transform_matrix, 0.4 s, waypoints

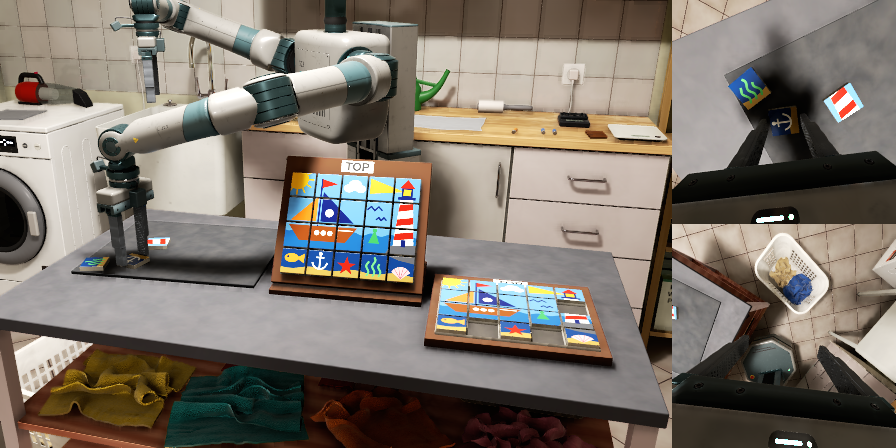R 509 -279 300, 0 0 -100, -36 -93 0, 128. L 732 241 30, 0 0 -100, -82 -57 0, 60. Base. Camera 1040 1654 610, -48 -81 -35, -86 51 0
right matrix: 0.932 -0.362 -0.004 0.509 -0.362 -0.932 0.001 -0.279 -0.004 0.001 -1.000 0.300; gripper: 0.128
left matrix: 0.566 -0.824 -0.003 0.732 -0.824 -0.566 -0.003 0.241 0.001 0.004 -1.000 0.030; gripper: 0.060
base: 0.000 0.000 0.000

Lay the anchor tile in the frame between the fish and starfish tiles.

right matrix: 0.935 -0.354 -0.004 0.509 -0.354 -0.935 0.003 -0.279 -0.004 -0.001 -1.000 0.300
left matrix: 0.559 -0.829 -0.001 0.732 -0.829 -0.559 -0.003 0.241 0.001 0.003 -1.000 0.028; gripper: 0.044
base: -0.001 0.000 0.000
